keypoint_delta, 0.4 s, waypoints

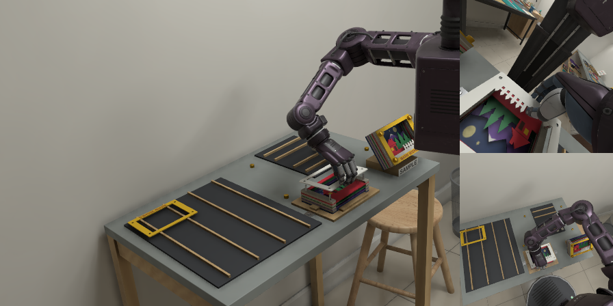R 223 753 1393, 11 99 1, 75 -8 -66, 18, tips 12 24 105, 17 55 105, 3 54 105, -10 53 102, -23 51 92. Base. Camera 834, -5 42 91, 99 11 0

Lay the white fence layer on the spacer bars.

R501511499513498493491500511t499513496i500494498m500497499r500497499l500501500 B500500500
